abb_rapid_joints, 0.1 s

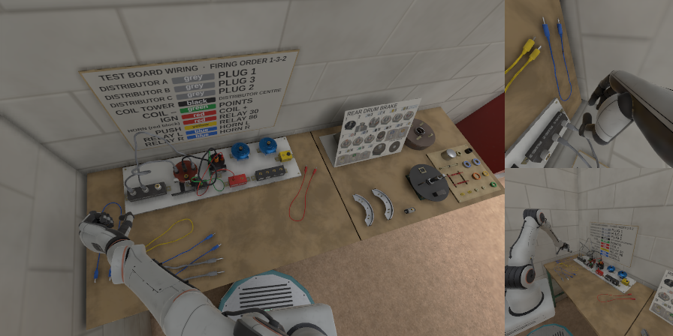R joints -58 35 99 50 -15 -109, 531 610 149, 81 2 -59, -14 98 -15, 10, tips 24 44 154, 25 89 156, 9 61 105, -14 57 94, -30 55 85. Torso joints 539. Base. Camera 300 244 989, 42 -14 -89, -9 -99 11
MoveAbsJ [-58.3,35.0,98.6,49.6,-14.7,-109.0], vmax, fine, tool0;
g_MoveTo 9.6;
Set_thumb [24.4,44.3,154.3];
Set_index [24.7,89.0,156.5];
Set_middle [9.2,61.2,105.1];
Set_ring [-14.1,57.2,93.7];
Set_little [-30.0,55.3,84.6];
Set_torso [539.4];
Set_base [0.0,0.0,0.0];

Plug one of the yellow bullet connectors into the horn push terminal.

MoveAbsJ [-58.4,35.1,100.5,34.9,-14.9,-108.3], vmax, fine, tool0;
Set_index [24.5,89.4,155.9];
Set_middle [9.1,62.2,104.7];
Set_ring [-14.2,57.3,93.3];
Set_little [-29.5,55.1,85.0];
Set_base [-0.1,-0.3,0.0];
